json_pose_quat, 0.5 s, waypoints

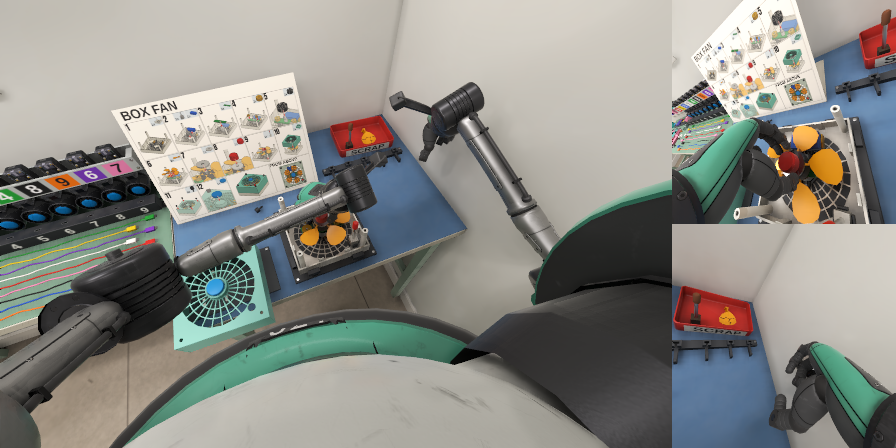R 491 -364 965, 1 0 -100, 81 -59 0, 20, tips 17 22 106, 17 72 108, 6 43 75, -10 40 66, -21 39 60. L 412 -74 901, 0 -3 -100, -80 -60 2, 36, tips 16 -21 124, 23 -73 125, 6 -72 125, -10 -41 66, -22 -39 59. Base. Head -15 59. Camera 72 -18 1434, 49 -13 -86, -26 -97 0
{"right": {"position": [0.491, -0.364, 0.965], "rotation": [0.000, 0.890, 0.455, 0.004], "gripper": 0.020, "thumb": [0.017, 0.022, 0.106], "index": [0.017, 0.072, 0.108], "middle": [0.006, 0.043, 0.075], "ring": [-0.010, 0.040, 0.066], "little": [-0.021, 0.039, 0.060]}, "left": {"position": [0.412, -0.074, 0.901], "rotation": [0.011, 0.894, -0.449, 0.006], "gripper": 0.036, "thumb": [0.016, -0.021, 0.124], "index": [0.023, -0.073, 0.125], "middle": [0.006, -0.072, 0.125], "ring": [-0.010, -0.041, 0.066], "little": [-0.022, -0.039, 0.059]}, "base": [0.000, 0.000, 0.000], "head": [-0.261, 1.025]}

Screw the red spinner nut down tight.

{"right": {"position": [0.491, -0.364, 0.966], "thumb": [0.016, 0.022, 0.106], "index": [0.016, 0.072, 0.107], "middle": [0.006, 0.043, 0.074], "ring": [-0.010, 0.040, 0.065], "little": [-0.022, 0.039, 0.059]}, "left": {"position": [0.410, -0.075, 0.901], "rotation": [0.007, 0.946, -0.324, 0.002], "thumb": [0.015, -0.022, 0.124], "middle": [0.007, -0.073, 0.125], "ring": [-0.010, -0.041, 0.065], "little": [-0.021, -0.039, 0.059]}}
